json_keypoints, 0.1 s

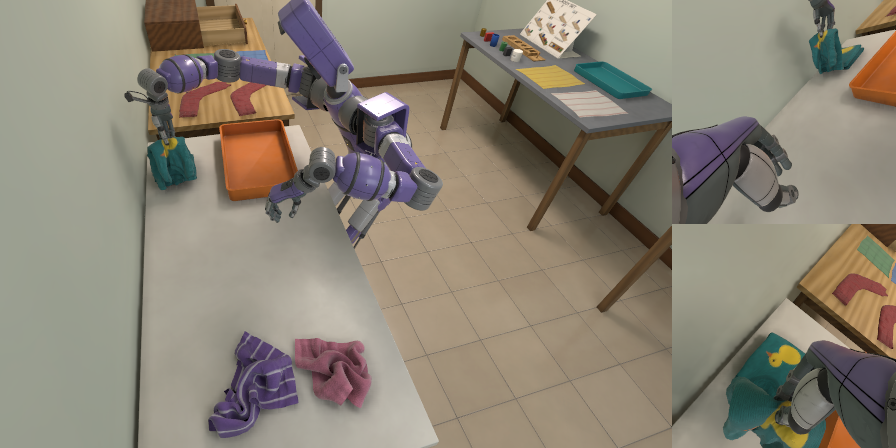R 631 -318 188, 15 46 -88, -26 -84 -48, 0, tips 9 32 124, 21 44 124, 3 50 127, -13 48 122. L 490 268 223, 0 0 -100, -76 65 0, 21, tips 15 -29 124, 21 -65 125, 4 -65 125, -13 -65 122. Base. Camera 908 1001 1034, -45 -54 -71, -80 60 5
{"right": {"points": [614.0, -373.0, 293.1, 634.1, -309.9, 192.5, 628.9, -326.7, 182.9], "thumb": [9.0, 32.2, 123.8], "index": [20.8, 44.5, 123.6], "middle": [3.0, 49.8, 126.9], "ring": [-12.6, 47.6, 121.7]}, "left": {"points": [489.9, 267.8, 343.0, 474.0, 281.6, 223.1, 505.3, 255.0, 223.0], "thumb": [15.2, -28.9, 124.2], "index": [21.2, -64.8, 125.0], "middle": [4.0, -65.2, 125.2], "ring": [-12.8, -65.0, 121.5]}, "base": [0.0, 0.0, 0.000]}

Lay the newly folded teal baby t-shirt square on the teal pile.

{"right": {"points": [610.3, -385.5, 286.9, 630.2, -323.2, 185.7, 624.9, -340.3, 176.2], "thumb": [18.9, 67.6, 108.3], "index": [18.7, 27.3, 114.3], "middle": [5.1, 37.1, 119.2], "ring": [-12.3, 47.3, 122.1]}, "left": {"points": [490.0, 267.7, 343.0, 474.2, 281.5, 223.0, 505.4, 254.9, 222.9], "index": [21.2, -65.5, 125.2], "middle": [4.1, -65.2, 125.3], "ring": [-12.8, -65.0, 121.8]}, "base": [-0.1, 0.0, 0.000]}
